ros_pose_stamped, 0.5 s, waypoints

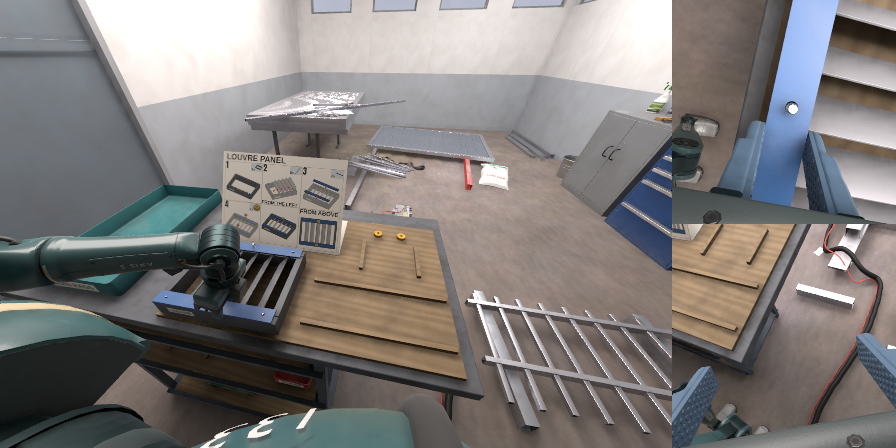R 348 -392 289, 53 48 -70, 64 -77 -5, 110. L 307 370 73, -4 30 -95, 99 15 1, 31. Base. Camera 111 27 539, 75 26 -61, 32 -95 0
right_pose: {position: {x: 0.3476, y: -0.3915, z: 0.2888}, orientation: {x: -0.870, y: -0.305, z: -0.356, w: 0.151}}
right_gripper: {position: 0.1100}
left_pose: {position: {x: 0.3071, y: 0.3699, z: 0.0732}, orientation: {x: -0.645, y: -0.749, z: -0.102, w: 0.113}}
left_gripper: {position: 0.0312}
base: {forward: 0.0000, left: 0.0000, turn_left: 0.000}

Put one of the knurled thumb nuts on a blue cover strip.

right_pose: {position: {x: 0.3480, y: -0.3912, z: 0.2886}, orientation: {x: -0.871, y: -0.305, z: -0.356, w: 0.151}}
left_pose: {position: {x: 0.3071, y: 0.3700, z: 0.0692}, orientation: {x: -0.645, y: -0.749, z: -0.101, w: 0.113}}
left_gripper: {position: 0.0462}
base: {forward: 0.0000, left: 0.0000, turn_left: -0.001}
